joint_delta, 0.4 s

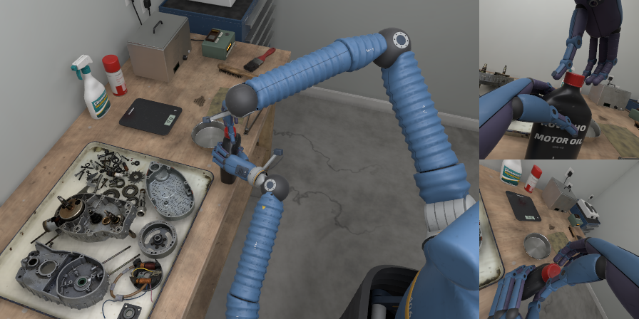R joints 148 43 -126 102 88 -97 108, 741 -332 1104, 0 0 -100, 49 -87 0, 63, tips 15 2 143, 23 80 142, 6 81 142, -10 81 138. L joints 74 3 -65 105 -3 -72 120, 737 -336 1017, 46 -81 -38, -88 -36 -31, 56, tips 14 -10 145, 23 -82 143, 6 -81 144, -11 -80 139. Torso joints 222. Camera 451 462 1978, 20 -61 -77, -95 -31 0

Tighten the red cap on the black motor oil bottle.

R501507503508488512476499t500500500i500500500m500501500r500500500 L501500499500503497496485t501451496i497536490m500520494r501510497
